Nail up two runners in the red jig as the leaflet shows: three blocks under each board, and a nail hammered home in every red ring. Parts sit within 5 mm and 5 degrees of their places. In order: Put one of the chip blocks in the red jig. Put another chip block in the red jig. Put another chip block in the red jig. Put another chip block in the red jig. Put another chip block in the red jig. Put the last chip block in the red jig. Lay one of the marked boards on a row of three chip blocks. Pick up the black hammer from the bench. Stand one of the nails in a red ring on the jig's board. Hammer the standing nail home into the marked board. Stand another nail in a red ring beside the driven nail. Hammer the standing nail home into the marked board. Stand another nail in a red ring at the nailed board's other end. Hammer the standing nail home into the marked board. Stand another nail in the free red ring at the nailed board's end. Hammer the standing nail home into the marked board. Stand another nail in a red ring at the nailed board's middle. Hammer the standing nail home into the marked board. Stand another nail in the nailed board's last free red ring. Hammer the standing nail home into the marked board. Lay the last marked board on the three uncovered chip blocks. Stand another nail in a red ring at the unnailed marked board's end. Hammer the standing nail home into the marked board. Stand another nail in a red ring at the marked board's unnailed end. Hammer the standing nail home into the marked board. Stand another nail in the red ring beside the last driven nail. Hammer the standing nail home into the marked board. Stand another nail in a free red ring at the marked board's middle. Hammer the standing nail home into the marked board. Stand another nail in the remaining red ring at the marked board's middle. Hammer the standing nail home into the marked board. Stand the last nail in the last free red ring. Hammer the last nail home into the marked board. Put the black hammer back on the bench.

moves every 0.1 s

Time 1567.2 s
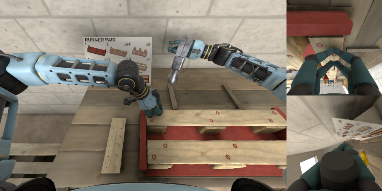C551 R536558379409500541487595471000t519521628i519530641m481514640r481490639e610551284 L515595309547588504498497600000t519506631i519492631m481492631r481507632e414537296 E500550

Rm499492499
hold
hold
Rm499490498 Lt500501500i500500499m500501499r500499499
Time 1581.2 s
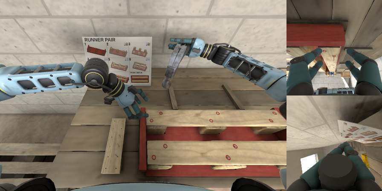C551 R538549383409493541481595474000t519521628i519530641m481511639r481488640e608553285 L498590309557582501498500600059t519538631i519462631m481462631r481538631e394542283 E500550

R498505496497500500500e499501501 Le501503501
R481621490531504482500m500489497e493560502 Le501498500
R474685489553506473500m500497500e478594504
R482629490538505481500m500503501e482567501
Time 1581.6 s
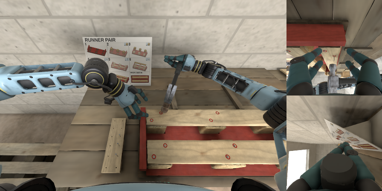C551 R533585381409494541498599510000t519521628i519530641m481503638r481487640e605563286 L498590309557582501498500600059t519538631i519462631m481462631r481538631e394542283 E500550

R499499497498501500500m500504501e502499499
R515378503462497516500m500506501r500501500e519435498
R525316507446496526500r500503499e514407500
R518371503459497519500i500449484m500499500r500502500e505436500
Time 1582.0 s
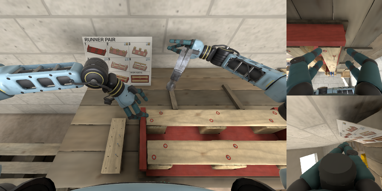C551 R537549382409493541481595474000t519520629i519529641m481517641r481487640e608554286 L498590309557582502498500600059t519538631i519462631m481462631r481538631e394542283 E500550

R500499497496501500500i500455488r500503499e500498500 Le501501501
R482622492533504482500i500452487m500497499e493559503
R473684490554506473500m500497499r500501500e478594504
R481627490i500446484m500497499r500501500e482566501
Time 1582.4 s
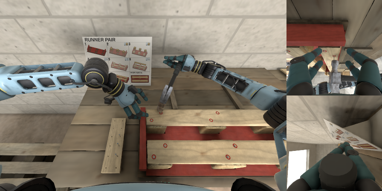C551 R532585380409494541498600509000t519522628i519531641m481513640r481489640e605563286 L498590309557582501498500600059t519538631i519462631m481462631r481538631e394542283 E500550

R499498496499502500500e503499498
R516377503463497517500i500442481r500499500e519436497
R526317507444495526500r500501500e514408500
R518370503458496520500i500440478m500489499e504435502
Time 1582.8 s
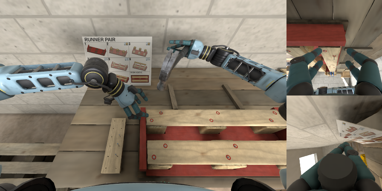C551 R537550382409493541482595474000t519521628i519530641m481519640r481489640e608554285 L498590309557582501498500600059t519538631i519462631m481462631r481538631e394542283 E500550

R500498496495500501500i500441479m500487498e500498501 Le501500501
R482620492533504483500m500491499e493559502
R474684490554506473500m500497499r500498500e478595503
R482627490539504481500m500501500r500499500e480567502
